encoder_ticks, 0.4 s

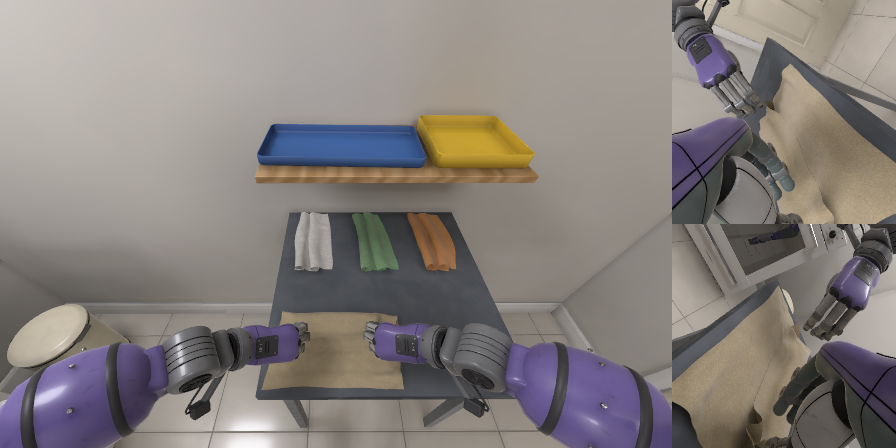R joints 30 55 -57 118 36 -29 -42, 357 -110 57, 54 0 -84, 0 100 0, 21, tips 15 29 124, 21 65 125, 4 65 125, -13 66 122. L joints 32 55 -61 118 32 -28 -38, 355 106 56, 54 0 -84, -1 100 0, 21, tips 15 -29 124, 21 -65 125, 4 -65 125, -13 -66 122. Torso joints 495. Base. Head 0 45. Camera 131 0 631, 71 0 -70, 0 -100 0
2386,2675,1394,3392,2453,1720,1566,21,15,29,124,21,65,125,4,65,125,-13,66,122,2409,2678,1357,3396,2407,1724,1621,21,15,-29,124,21,-65,125,4,-65,125,-13,-66,122,495,0,0,2048,2047,2557

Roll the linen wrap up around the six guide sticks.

2460,2692,1331,3381,2638,1657,1535,23,15,28,124,21,66,125,4,66,125,-13,67,122,2496,2709,1282,3383,2622,1681,1571,23,15,-28,124,21,-66,125,4,-66,125,-13,-67,122,495,0,0,2048,2048,2556
